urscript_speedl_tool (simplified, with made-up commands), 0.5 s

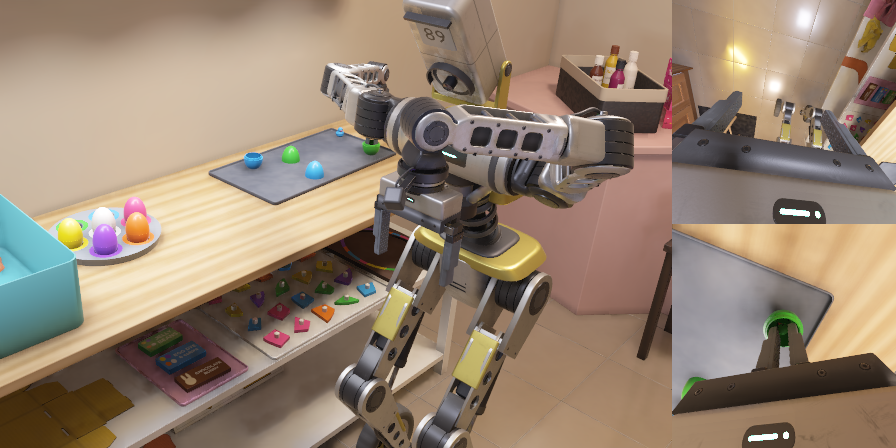R 148 836 2145, 1 100 -1, 99 -1 -15, 13. L 138 554 957, 0 100 0, -72 0 69, 110. Base. Camera 882, 2 46 89, 100 -5 0

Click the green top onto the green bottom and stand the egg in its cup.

right: speedl(in_tool([0.000, 0.000, -0.032, 0.00, 0.00, 0.00]), a=5)
right: rq_move(225)
left: speedl(in_tool([0.000, 0.000, 0.000, 0.00, 0.00, 0.00]), a=5)
left: rq_move(0)
set_base([0.000, 0.000, 0.000])
